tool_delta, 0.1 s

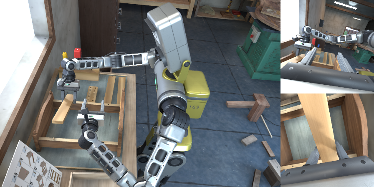R -284 985 987, 1 95 -32, -100 1 -1, 50. L -123 811 816, -2 -1 100, 100 0 2, 68. Base. Camera 1166, 7 67 74, 99 -11 0

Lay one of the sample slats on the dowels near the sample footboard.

R474528516499475500490 L500500500500500500500
